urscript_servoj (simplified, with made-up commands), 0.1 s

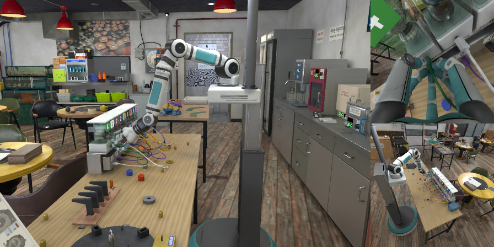R joints -35 66 97 -137 39 -15, 670 293 967, 80 3 -61, -61 -2 -80, 13, tips 0 -24 147, 13 -5 144, 6 7 142, -7 7 142, -14 -5 144. Torso joints 919. Base. Camera 93 1765 1418, 12 -97 -21, -99 -12 -1
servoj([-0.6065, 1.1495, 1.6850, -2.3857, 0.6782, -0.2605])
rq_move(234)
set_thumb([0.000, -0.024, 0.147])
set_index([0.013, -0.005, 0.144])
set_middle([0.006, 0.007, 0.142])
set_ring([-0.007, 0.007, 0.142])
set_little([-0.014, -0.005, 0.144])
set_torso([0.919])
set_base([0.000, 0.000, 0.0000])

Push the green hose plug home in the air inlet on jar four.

rq_move(255)
set_index([-0.004, 0.001, 0.132])
set_middle([-0.004, -0.005, 0.132])
set_ring([0.003, -0.003, 0.132])
set_little([0.003, 0.001, 0.132])
